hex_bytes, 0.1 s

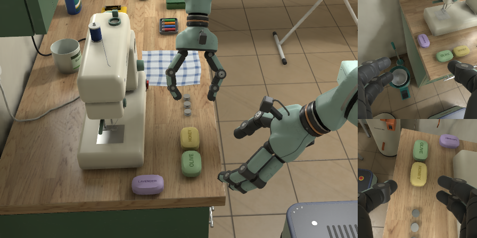R 22 773 940, -7 79 -61, -99 -12 -6, 72, tips 0 -48 177, 15 46 178, -15 47 178. L 100 668 609, -65 73 22, 24 -8 97, 102, tips 0 67 177, 15 -57 178, -15 -57 178. Camera 891, -2 68 73, 100 3 0

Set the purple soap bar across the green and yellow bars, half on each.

7A07DC72080080080084180080080080080080080080080084182D8C082D7EB7F67058007DA800800800800800800800
